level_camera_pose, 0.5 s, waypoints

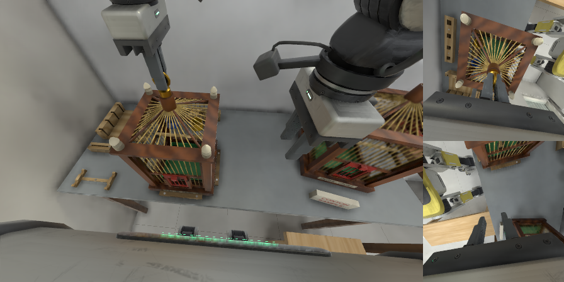R 148 218 147, 1 100 0, 9 0 100, 34. L -101 166 266, 0 100 0, -6 0 -100, 6. Base. Head 4 55. Camera 551, 0 82 58, 100 0 0
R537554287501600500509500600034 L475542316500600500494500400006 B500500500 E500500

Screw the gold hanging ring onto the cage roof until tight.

R537554287500600500509500600033 L475543317501600501410501457001
